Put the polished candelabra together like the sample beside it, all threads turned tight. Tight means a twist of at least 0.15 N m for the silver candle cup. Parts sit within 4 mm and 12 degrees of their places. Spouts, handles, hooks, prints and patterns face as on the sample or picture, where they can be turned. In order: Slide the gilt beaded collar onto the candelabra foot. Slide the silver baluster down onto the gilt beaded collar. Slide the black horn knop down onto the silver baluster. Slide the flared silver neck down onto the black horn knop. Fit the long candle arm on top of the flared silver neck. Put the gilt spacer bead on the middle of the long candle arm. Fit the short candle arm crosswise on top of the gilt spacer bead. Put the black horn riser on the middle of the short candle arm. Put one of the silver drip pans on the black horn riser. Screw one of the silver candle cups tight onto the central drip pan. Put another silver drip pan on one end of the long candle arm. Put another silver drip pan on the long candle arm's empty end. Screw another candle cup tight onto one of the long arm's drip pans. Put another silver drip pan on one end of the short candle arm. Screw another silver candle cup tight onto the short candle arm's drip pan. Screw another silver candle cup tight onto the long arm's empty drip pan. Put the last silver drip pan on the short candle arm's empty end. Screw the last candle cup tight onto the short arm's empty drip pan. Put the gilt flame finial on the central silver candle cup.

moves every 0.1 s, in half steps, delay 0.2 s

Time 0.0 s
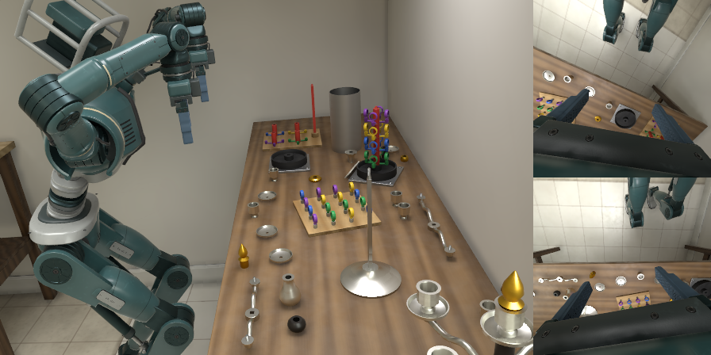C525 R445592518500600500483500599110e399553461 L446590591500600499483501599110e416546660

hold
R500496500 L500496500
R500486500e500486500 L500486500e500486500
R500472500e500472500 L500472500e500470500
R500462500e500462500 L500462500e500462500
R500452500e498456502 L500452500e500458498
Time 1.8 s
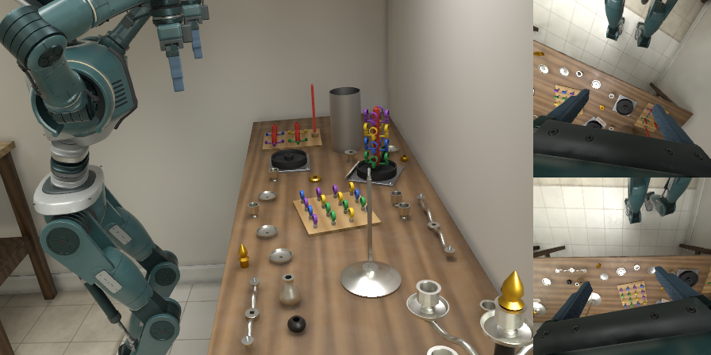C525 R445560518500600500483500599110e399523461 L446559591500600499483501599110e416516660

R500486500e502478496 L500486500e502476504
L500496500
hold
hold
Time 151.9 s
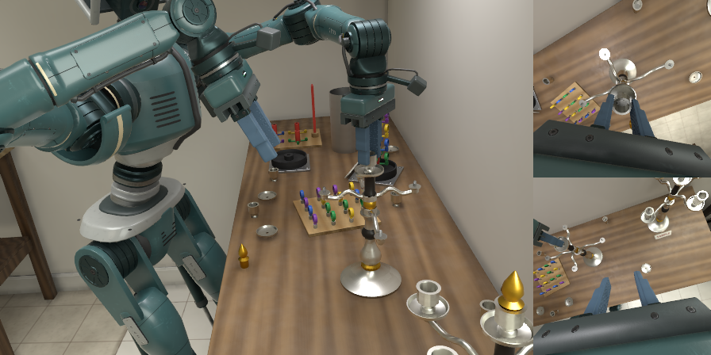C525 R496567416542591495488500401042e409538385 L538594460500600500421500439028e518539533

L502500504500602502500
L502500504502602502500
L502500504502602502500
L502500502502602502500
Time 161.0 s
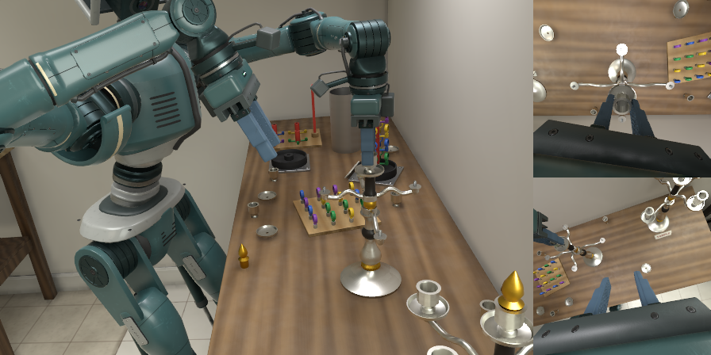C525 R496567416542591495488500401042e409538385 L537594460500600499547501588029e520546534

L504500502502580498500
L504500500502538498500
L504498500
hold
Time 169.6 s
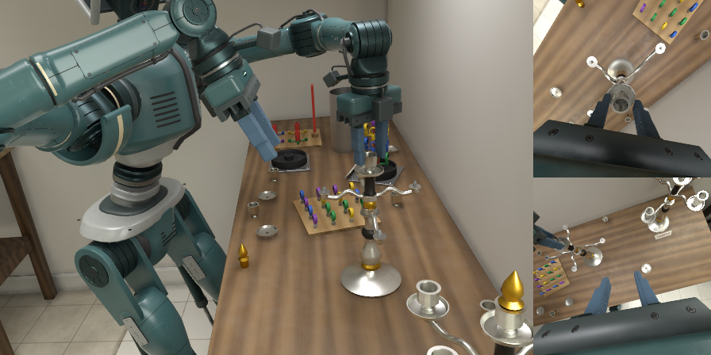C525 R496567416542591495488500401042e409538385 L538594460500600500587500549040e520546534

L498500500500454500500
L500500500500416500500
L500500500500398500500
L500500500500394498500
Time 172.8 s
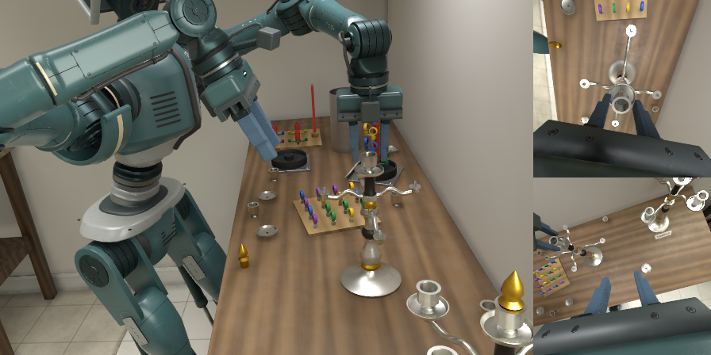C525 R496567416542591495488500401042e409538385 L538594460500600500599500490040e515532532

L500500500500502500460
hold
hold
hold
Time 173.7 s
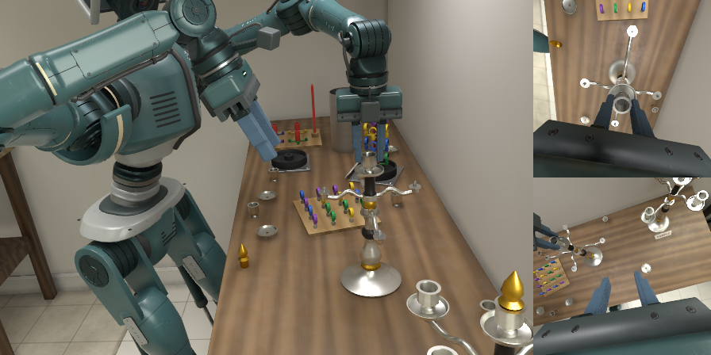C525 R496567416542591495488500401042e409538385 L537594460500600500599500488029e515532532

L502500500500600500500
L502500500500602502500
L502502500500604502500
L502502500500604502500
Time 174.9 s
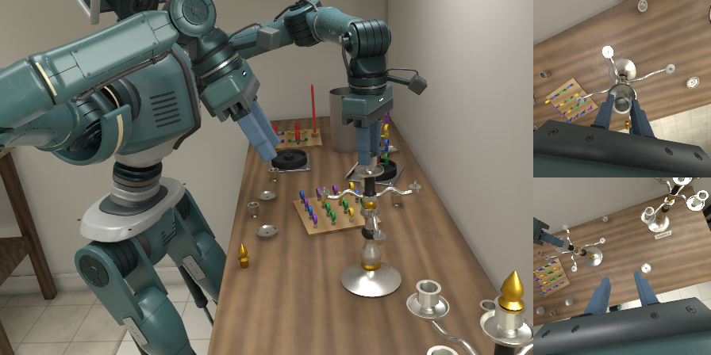C525 R496567416542591495488500401042e409538385 L537594460500600500426500433029e519540533

L502504502502604500500
L502504502502604500500
L502504502500602500500
L502504502500604502500
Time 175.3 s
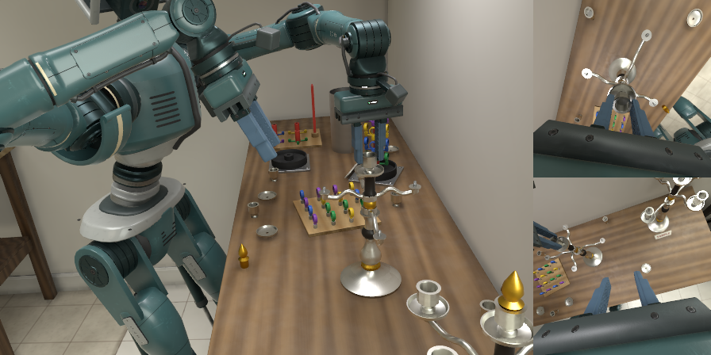C525 R496567416542591495488500401042e409538385 L537594460500600500400500504029e519542533

L502504502502604502500
L502506502502604502500
L502506502502604502500e500502498
L502506502502596502500
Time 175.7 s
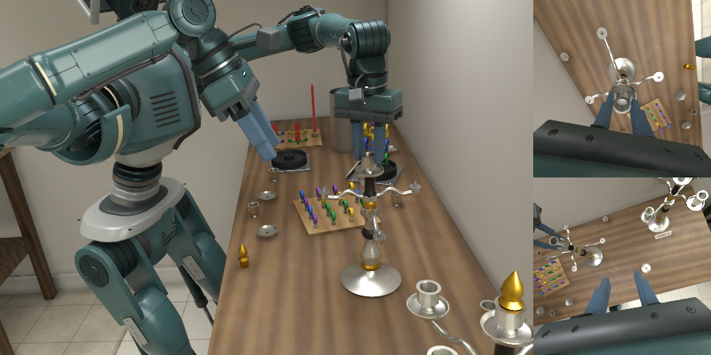C525 R496567416542591495488500401042e409538385 L537594460500600500433501574029e520544534

L502506502502560502500
L502506502502522502500
L502506500502506500500
hold
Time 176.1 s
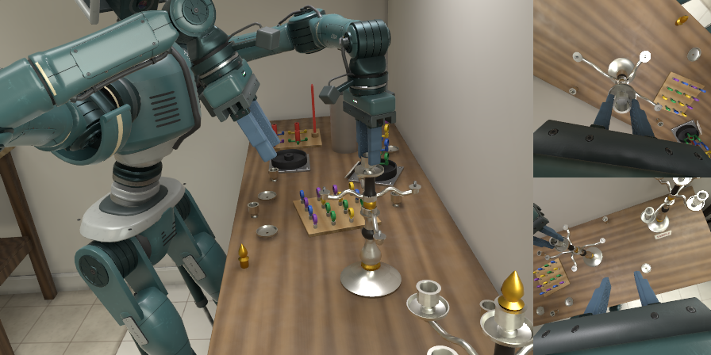C525 R496567416542591495488500401042e409538385 L538594460500600500472500596029e520544534

L502506500500508500500
L502506500500530500500
L500506500502556502500
L500506500502568502500
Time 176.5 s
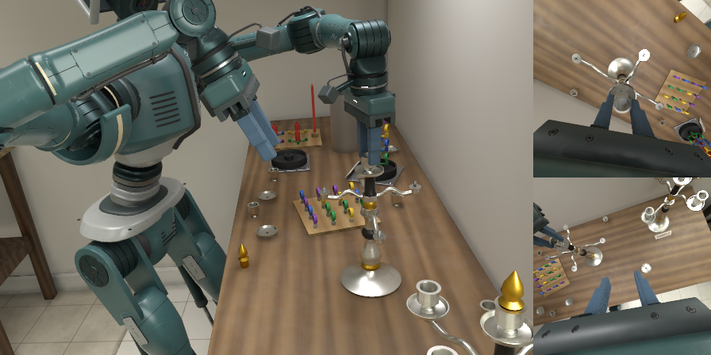C525 R496567416542591495488500401042e409538385 L538594460500600499481501598029e520544534

L500504500500566500500
L500504502500542500500
L498504502
hold
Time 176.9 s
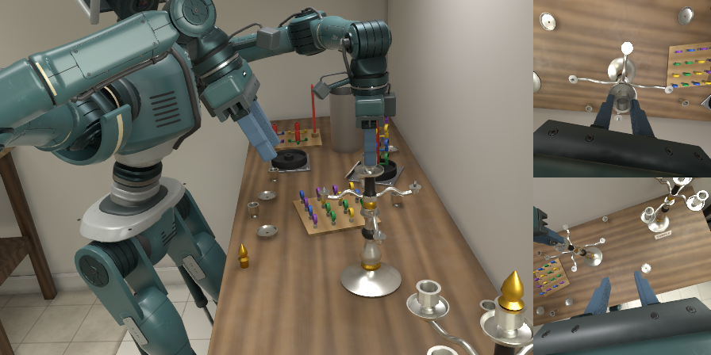C525 R496567416542591495488500401042e409538385 L538594460500600499522501597029e520545534

hold
L498504502502504500516
hold
hold
L500500500500500502500
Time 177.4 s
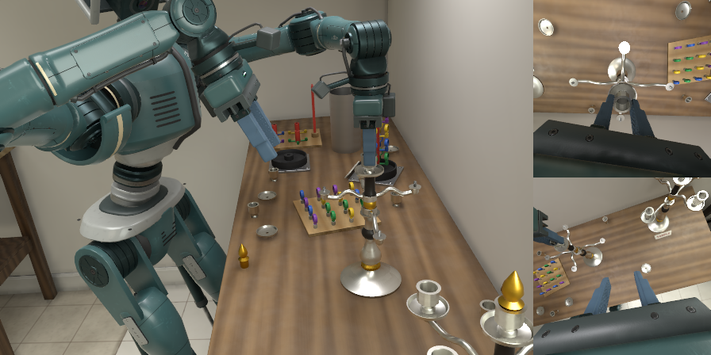C525 R496567416542591495488500401042e409538385 L538594460501600500525500597034e520545533

hold
hold
hold
hold
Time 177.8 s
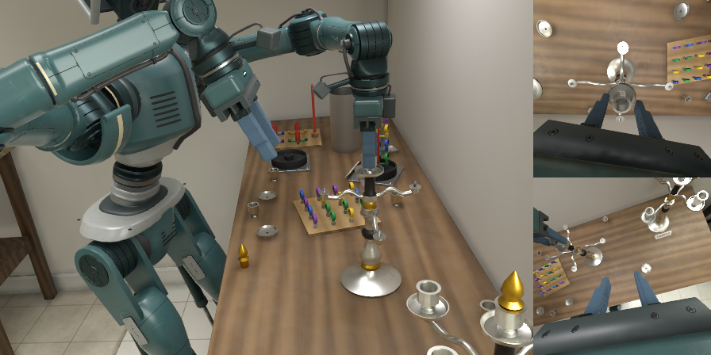C525 R496567416542591495488500401042e409538385 L538595460500600500525500597045e520545533

R499534490500498502534 L498470500
R501570478 L498440500500496500500
R500590470500498502500 L500432498500486502500
R500596468500498502500 L500438500500474504500
R502600468500496502500 L498438504500468506500
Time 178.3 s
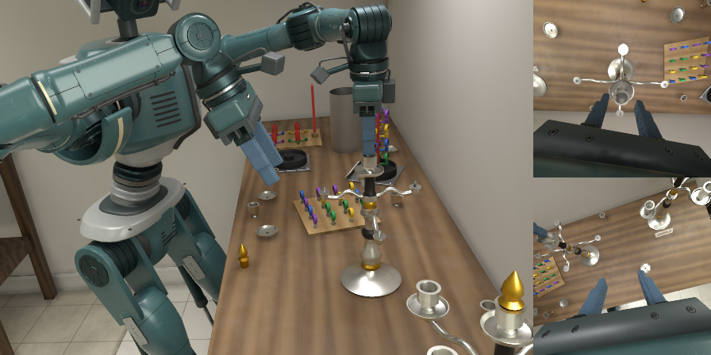C525 R496580412541591496489500401063e406543383 L538584460499600500520500598045e518540532

R502600468500496502500 L499440512500464506500
R502600466502498504500e492526496 L500452528500464506500
R502600468502498504500e498516498 L501464546500464506500
R502600468500496502500 L503476558498464506500
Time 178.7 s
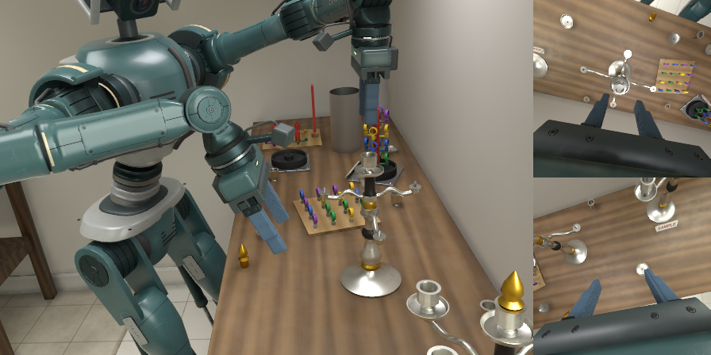C525 R496603404539592497492500400076e404551382 L537572463495600500494500600045e517535533

R500600468500496502500 L504484562498464506500
R500600468500498502500 L502492562498466506500
R502600468500498502500 L501496560498466506500
R502596468500498502500 L504498562498464506500
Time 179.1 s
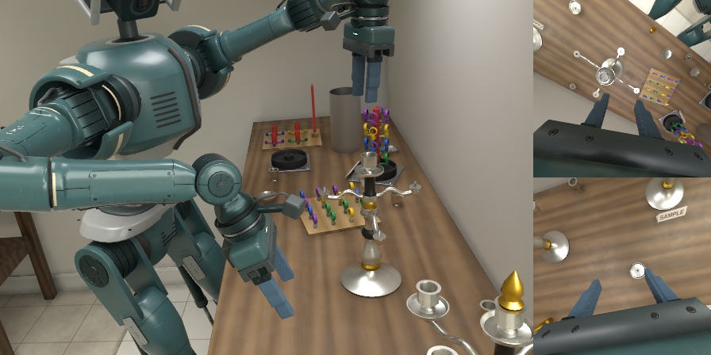C525 R497626397536593498494501400076e406556381 L538568476491599496467501594045e521533548

R502588470500498502500 L504500562498464506500e508498574
R501568478498498502500 L503500560496464506500
R499546484 L503500560496464506500
R500522492500500500500 L504500562496466504500
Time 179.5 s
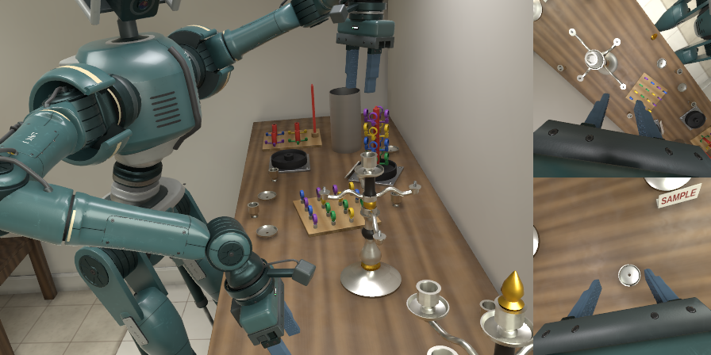C525 R497645391535594499496500400076e411560381 L539567490488599491442500581045e524533565

R500506498 L504500562496466504500
L504500562496464504500
L503500560494464504500
L503500560494466504500
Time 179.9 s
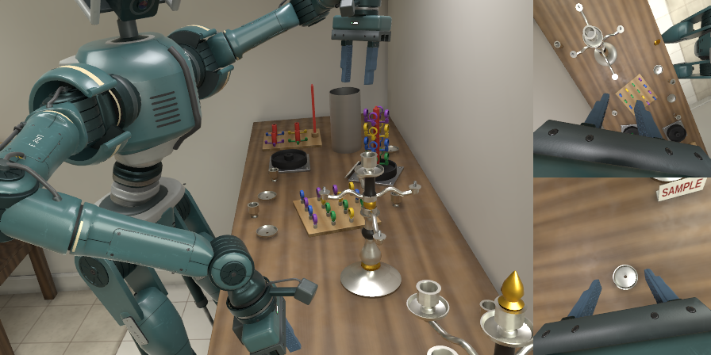C525 R497648390535594499497500400076e412561381 L539567504488598484422500562045e522536581

L504500562494466504500
L505500560494464502500
L505500560494464502500e472504564
L506500562496466502500e470508562
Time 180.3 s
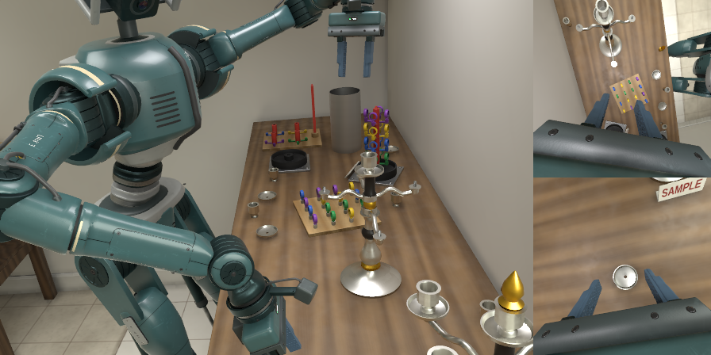C525 R497648390535594499497500400076e412561381 L540567517491597476408501539045e518539597

Re506494500 L506500562494466502500e469516560
L506500562494464502500
L508498562494464500500
L507498558494466500500
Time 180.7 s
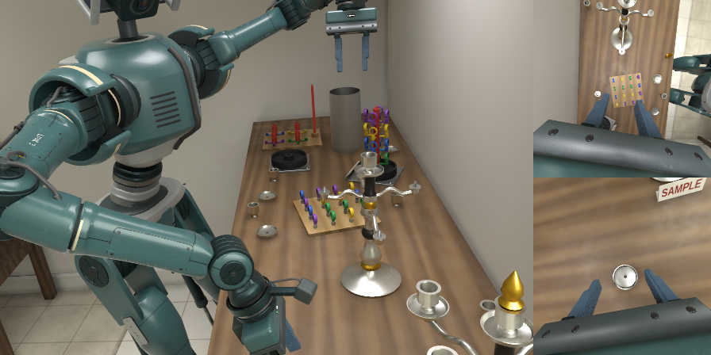C525 R497648390535594499497500400076e412560381 L542567531496595470401500512045e511541610

L505500554496470500500
L504502542496476500500
L504500528498484500500
L501500514500492500500
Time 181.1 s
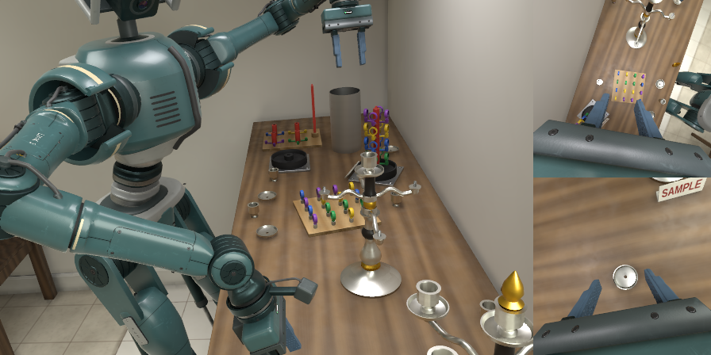C525 R497648390535594499497500400076e412560381 L543567543504594466401500489045e504546620

hold
hold
R500522498
R498544496
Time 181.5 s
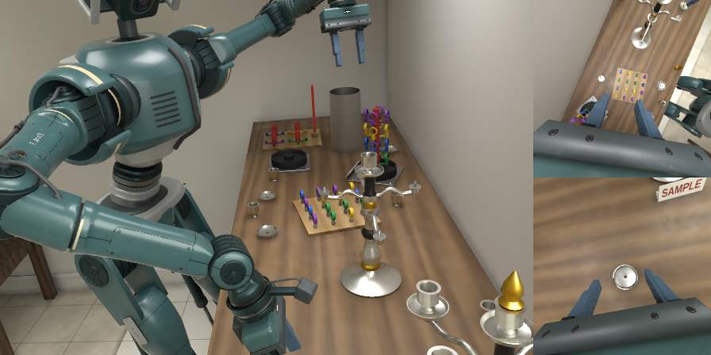C525 R497648390535594499497500400076e412560381 L543567545505594466401500485045e503546621

R498544498
R500532498
R500524500
R500520500
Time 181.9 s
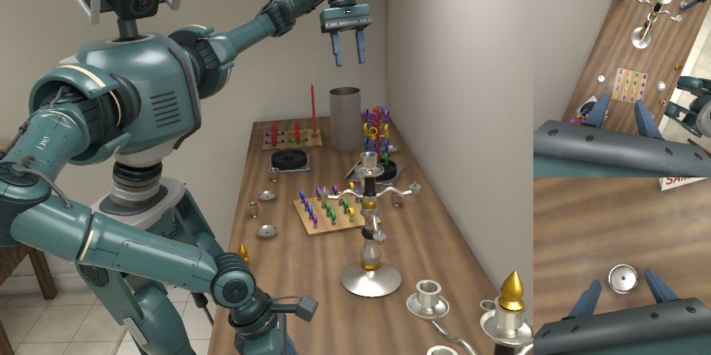C525 R497657389534594499497500400076e416563382 L543567545505594466401500486045e503546621

hold
hold
R500500500
hold
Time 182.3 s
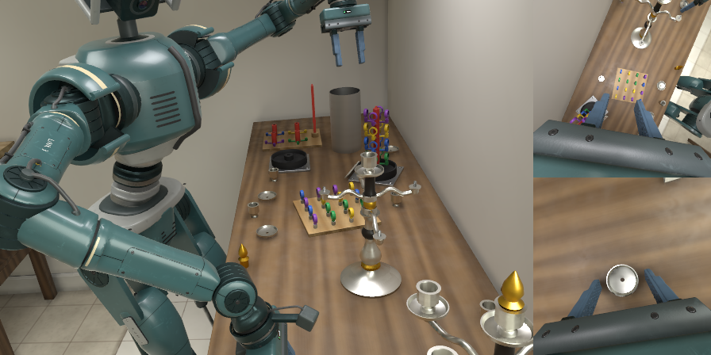C525 R497659389535594499497500400076e417564382 L543567545505594466401500486045e503546621

R500500500500500500460
R500500500500500500460
R500500500500500500460
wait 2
R500500500500500500460
R500500500500500500460
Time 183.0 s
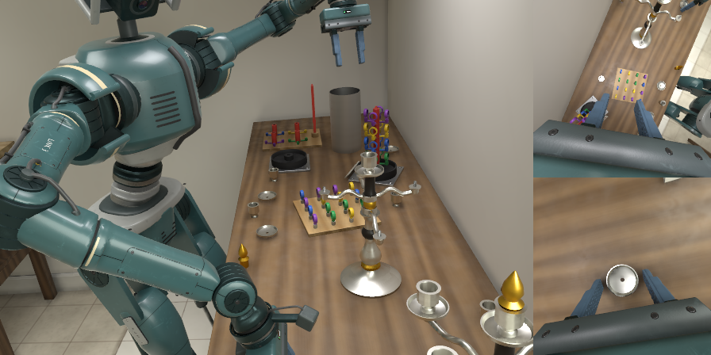C525 R497659389535594499497500400060e417564382 L543567545505594466401500486045e503546621

R500500500500500500460
R500500500500500500490
R500500500500500500490
R500500500500500500490
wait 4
R504474504
R509448510
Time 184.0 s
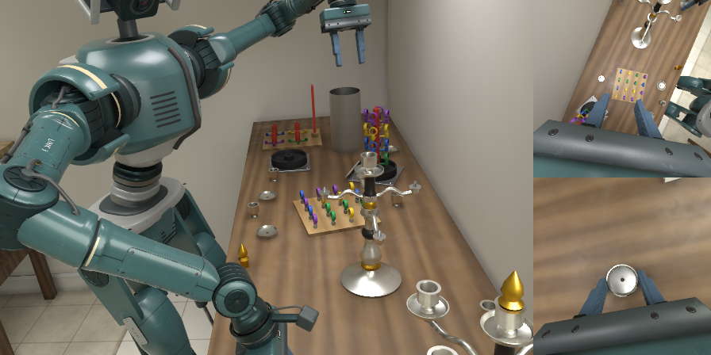C525 R497659389535594499497500400052e417564382 L543567545505594466401500486045e503546621

R515440519500494502500
R520444527500490502500
R532440536500484500500e516476503
R539438546500480500500e528472504
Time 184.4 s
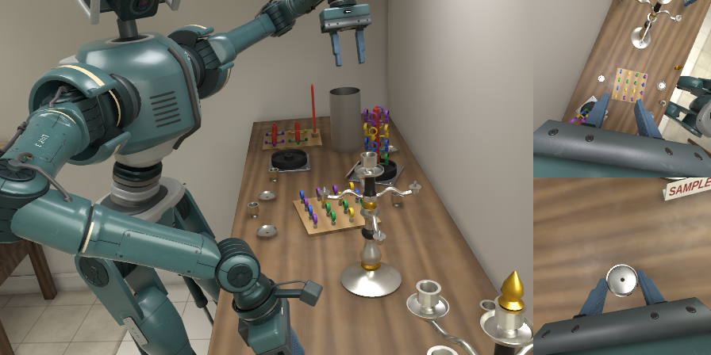C525 R500647393534594500500500400052e415561382 L543567545505594466401500486045e503546621

R543434552500478500500
R543432554500476500500
R545428553500476500500
R545430553500476500500
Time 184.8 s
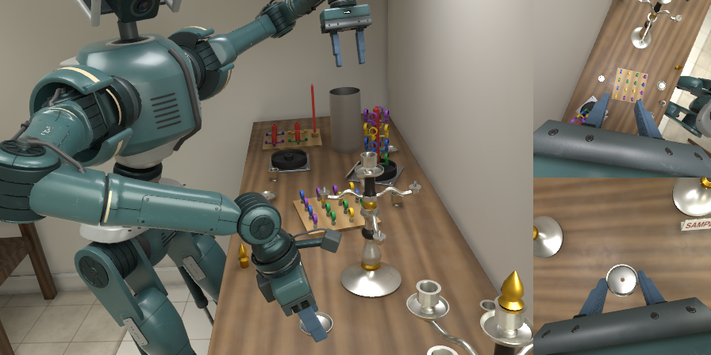C525 R509633404534594506517500401052e422555383 L543567545505594466401500486045e503547621

R545430553500476500500
R545432553500476500500
R543434550500478498500 L500500500
R539440546500480498500
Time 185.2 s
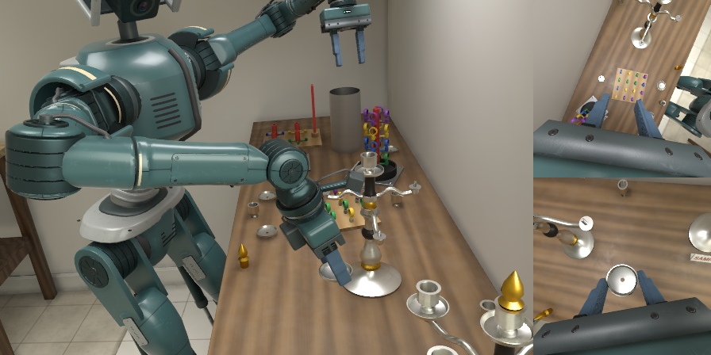C525 R519617416532594512535500406052e432550386 L543567545505594466401500486045e503547621

R530452536500484500500e535474518
R521470523500490500500
R511486511
R502496504500498500500
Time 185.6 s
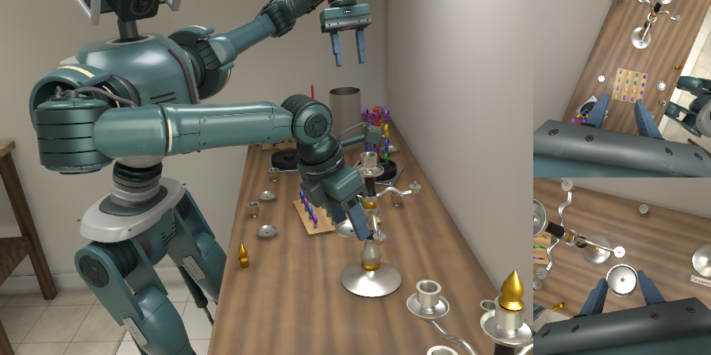C525 R526606424530594516546500411052e439545390 L543567545505594466401500486045e503546621

hold
hold
hold
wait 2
R520506507
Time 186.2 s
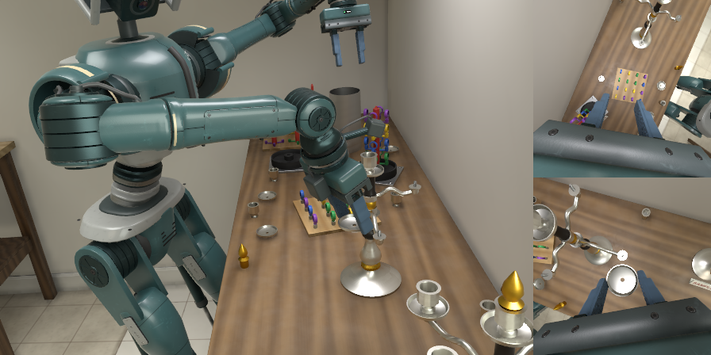C525 R526606425530594516547500412052e440545390 L543567545505594466401500486045e503546621

R543510514
R547510515
R539510514
R527512508
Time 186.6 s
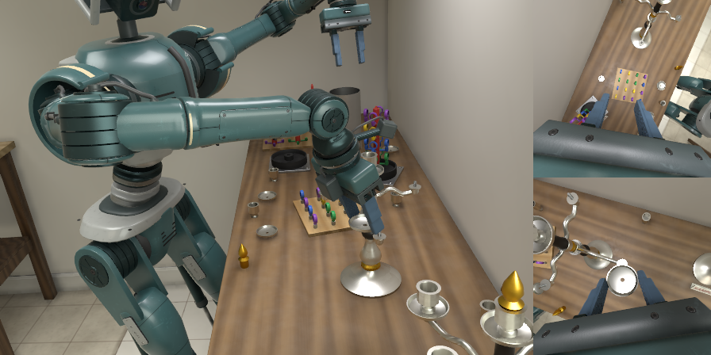C525 R534608427530594516547501412052e447545393 L543567545505594466401500486045e503546621

R514516505
R506516502
R500514500
hold
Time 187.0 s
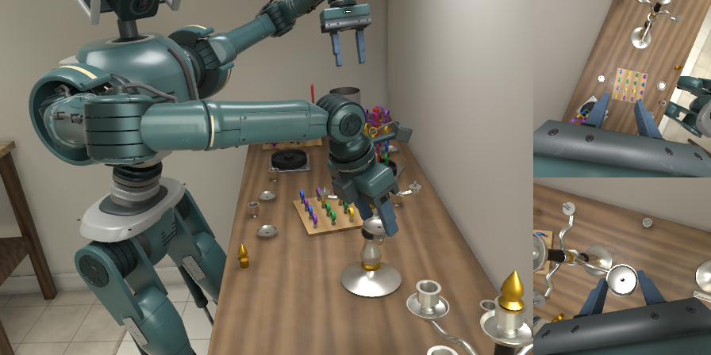C525 R537611429530594516547500412052e451547395 L543567545505594466401500486045e503546621

R498506500
hold
hold
hold
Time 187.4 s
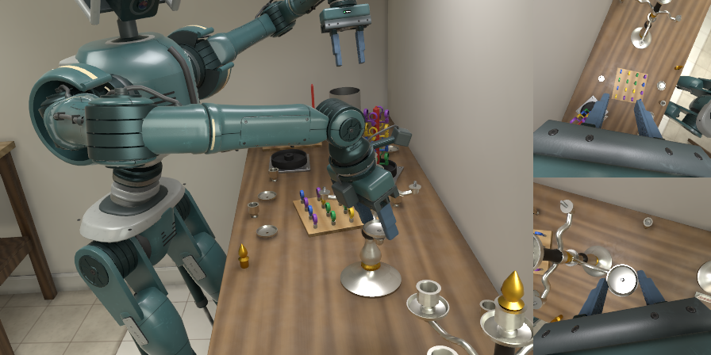C525 R537612429530594517547501412052e451548395 L543567545505594466401500486045e503546621

hold
hold
R500500496
hold
hold
R500506498
R500512498
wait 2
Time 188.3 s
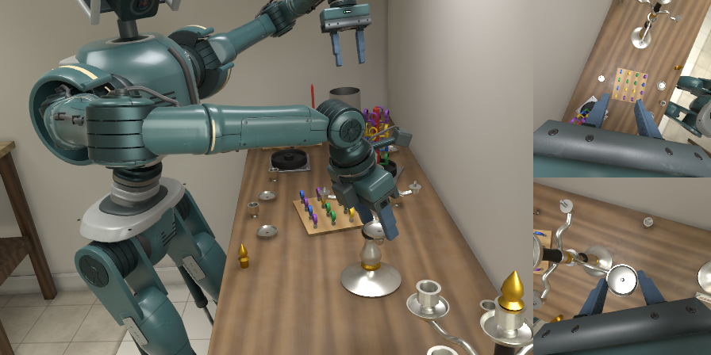C525 R537613429530594517547501412052e451548395 L543567545505594466401500486045e503546621

hold
R500500496498500500516
hold
hold
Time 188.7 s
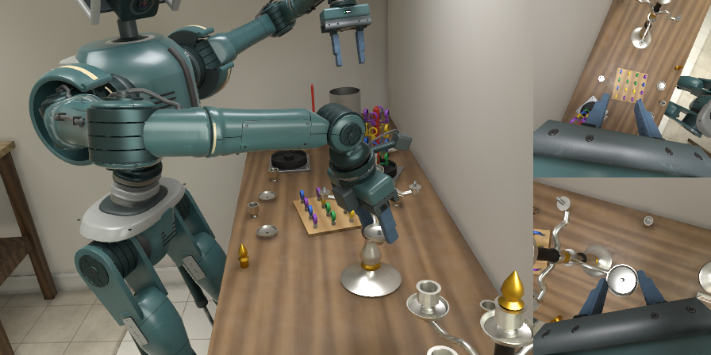C525 R537613429530594517547500412052e451548395 L543567545505594466401500486045e503546621

R500500500
hold
hold
hold
hold
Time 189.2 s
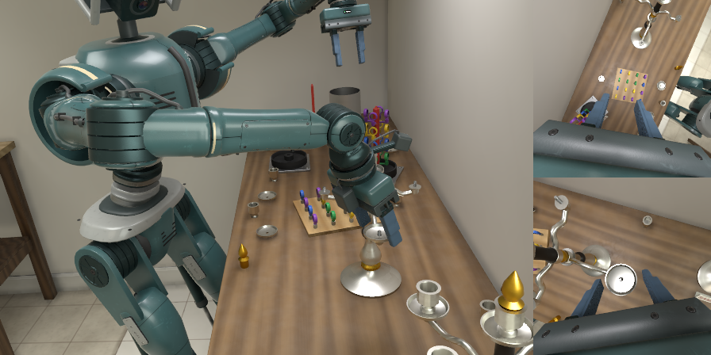C525 R537613428530594516547500412068e451548395 L543567545505594466401500486045e503546621

hold
hold
R500500502
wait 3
R486476503500500500508
R470456506
